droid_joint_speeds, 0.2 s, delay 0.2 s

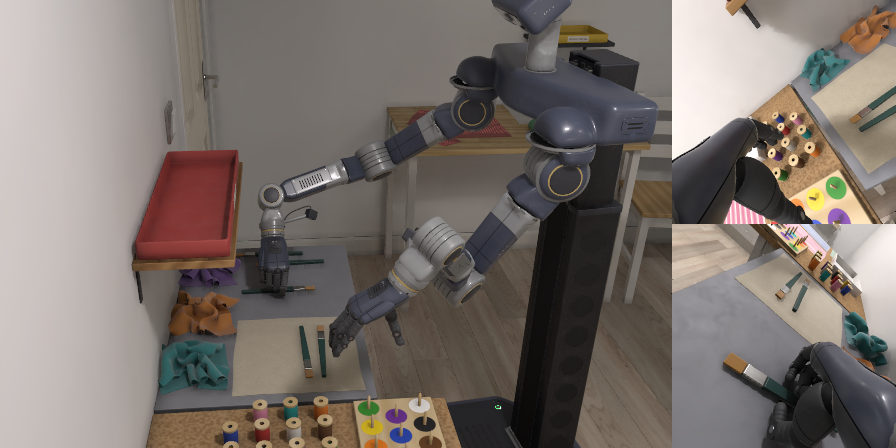R joints 26 56 -65 38 88 -72 -87, 577 -160 2, 0 0 -100, 8 100 0, 15, tips 17 25 107, 17 68 108, 6 43 74, -10 40 66, -21 39 59. L joints -9 37 48 106 -1 -106 -46, 480 335 182, 0 0 -100, -99 11 0, 96, tips 15 12 123, 21 -106 124, 4 -106 125, -13 -107 122, -28 -104 102. Torso joints 579. Base. Camera 751 1352 942, -18 -88 -44, -98 20 0

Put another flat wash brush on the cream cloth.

[0.01, -0.02, 0.00, 0.00, -0.01, 0.01, -0.01, 0.84, 0.000, 0.000, 0.000, 0.000, 0.000, 0.000, 0.000, 0.000, 0.000, 0.000, 0.000, 0.000, 0.000, 0.000, 0.000, 0.00, 0.00, 0.00, 0.00, 0.00, 0.00, 0.00, 0.00, 0.000, 0.000, 0.000, 0.000, 0.000, 0.000, 0.000, 0.000, 0.000, 0.000, 0.000, 0.000, 0.000, 0.000, 0.000, 0.000, 0.000, 0.000, 0.00]
